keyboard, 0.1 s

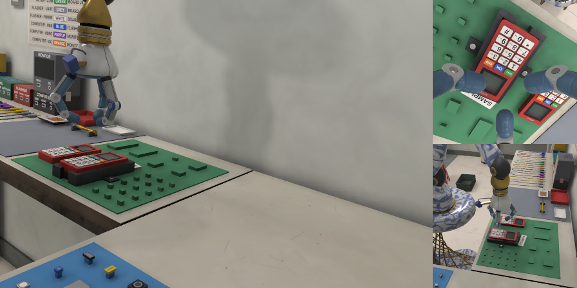R -224 161 680, 1 100 0, -82 1 57, 40, tips 0 -28 133, 24 14 133, -24 14 133. Base. Camera 1122, 3 24 97, 99 -13 0

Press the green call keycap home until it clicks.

-
